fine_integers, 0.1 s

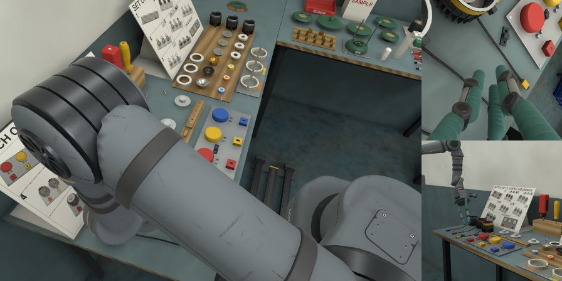R 379 -116 863, -16 -60 -79, 9 -80 59, 19. Base. Camera 272 199 1521, 10 -62 -78, -95 -28 10
37946,-11640,86302,24910,480,-2455,1891,0,0,0

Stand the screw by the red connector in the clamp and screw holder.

37749,-10946,85002,24090,-3248,-1911,1892,2,0,0
